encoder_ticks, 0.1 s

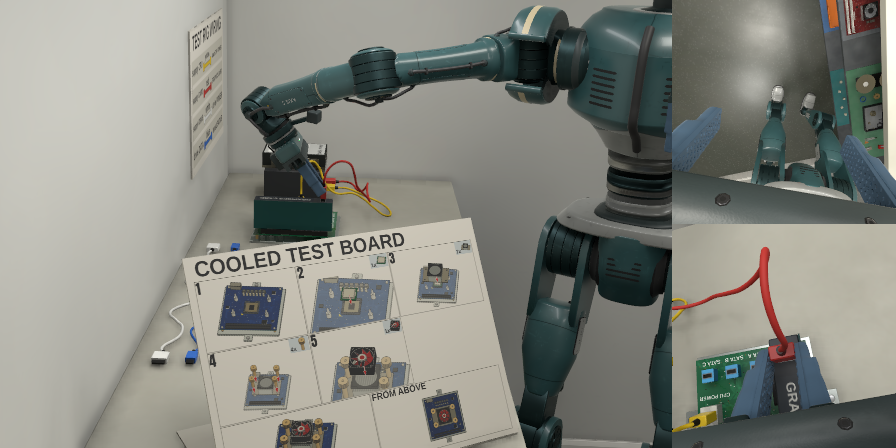R joints 85 38 114 65 61 97 -39, 171 -607 118, -29 52 -81, 88 47 -1, 21. L joints 127 45 -103 120 -61 89 -108, 349 155 353, 0 0 -100, 0 -100 0, 110. Torso joints 491. Base. Camera 1779 314 678, -83 -45 -33, -49 87 3
3012,2486,3341,2793,2743,3156,1602,21,3497,2560,874,3411,1357,3065,816,110,491,0,0,2048

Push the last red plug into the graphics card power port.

2999,2491,3356,2781,2748,3150,1608,0,3497,2556,874,3409,1358,3066,817,110,491,0,0,2048
